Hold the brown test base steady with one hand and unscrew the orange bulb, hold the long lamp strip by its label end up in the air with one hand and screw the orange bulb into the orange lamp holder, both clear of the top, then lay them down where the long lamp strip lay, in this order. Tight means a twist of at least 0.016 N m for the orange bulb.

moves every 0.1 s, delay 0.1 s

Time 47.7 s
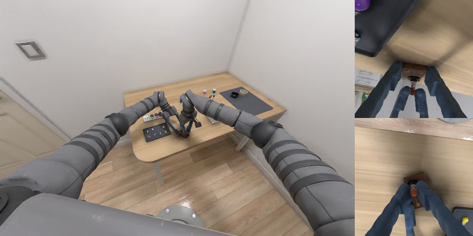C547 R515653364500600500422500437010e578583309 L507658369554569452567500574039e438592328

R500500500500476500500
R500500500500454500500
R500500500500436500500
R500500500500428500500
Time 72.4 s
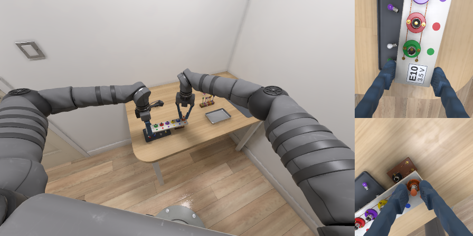C547 R511634379498600502600502495019e566554316 L459640359500600500532500405059e388558319

R500500500502429499500
R500500499502429499500
R500500500502429498500
R500500500501429498500
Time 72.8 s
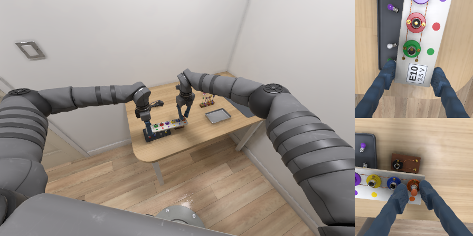C547 R511634379498600502576500565019e566552316 L459640359500600500532500405059e388558319

R500500500501429498500
R500500500501432499500
R500500500501450499500
R500500500501470500500
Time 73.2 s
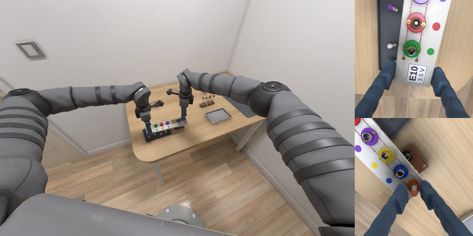C547 R511634379498600502510498599019e565551316 L459640359500600500532500405059e388558319

R500500500500487500500
R500500500500496500489
hold
hold
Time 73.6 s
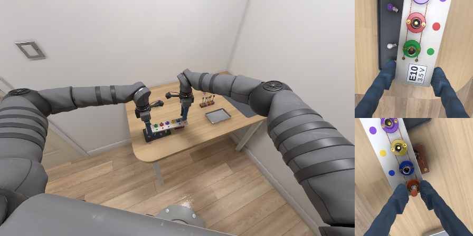C547 R511634379498600502484498599019e565550316 L459640359500600500532500405059e388558319

hold
R500500500500503500500
R500500500499521501500
R500500500499542501500
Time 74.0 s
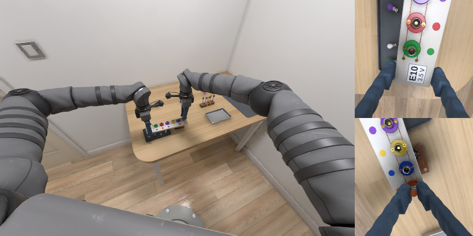C547 R511634379498600502485498599009e565550316 L459640359500600500532500405059e388558319

R500500500499559501500e502507500
R500500500499567501500
R500500500499569501500
R500500500498570502500
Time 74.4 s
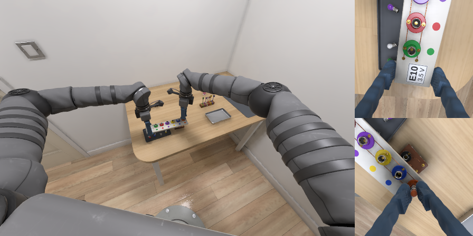C547 R511634379498600502535499594009e565552316 L459640359500600500532500405059e388558319

R500500500498571502500
R500500500499571502500
R500500499499571501500
R500500499499571501500
